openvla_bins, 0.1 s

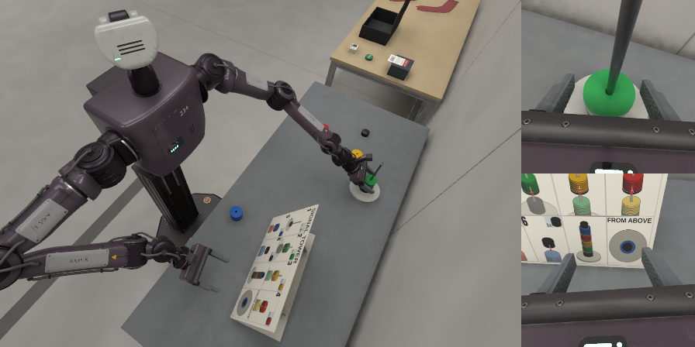R -130 328 909, 77 51 40, -27 81 -52, 85. L 497 41 1251, 76 53 38, -30 80 -52, 85. Base. Camera 1937, 3 -53 -85

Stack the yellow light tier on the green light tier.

128 128 128 128 128 128 196 120 126 128 128 128 128 196 128 128 128
